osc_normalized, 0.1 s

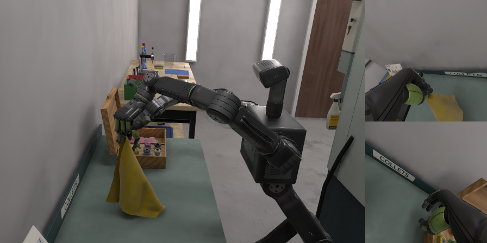R 616 -91 158, 0 1 -100, 100 -8 0, 26, tips 15 26 124, 24 67 125, 6 67 125, -10 40 66, -22 39 59. L 616 148 320, 8 3 -100, -74 -66 -8, 0, tips 15 -45 124, 24 -49 125, 6 -46 125, -10 -43 56, -22 -42 51. Base. Camera 494 1246 792, -8 -93 -35, -100 6 7

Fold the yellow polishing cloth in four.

[0.006, 0.010, 0.000, -0.005, -0.002, 0.001, 0.46, 0.000, 0.000, 0.000, 0.000, 0.000, 0.000, 0.000, 0.000, 0.000, 0.000, 0.000, 0.000, 0.000, 0.000, 0.000, 0.018, 0.008, -0.021, 0.000, 0.000, 0.000, 1.00, 0.000, 0.000, 0.000, 0.000, 0.000, 0.000, 0.000, 0.000, 0.000, 0.000, 0.000, 0.000, 0.000, 0.000, 0.000, 0.000, 0.000, 0.000]
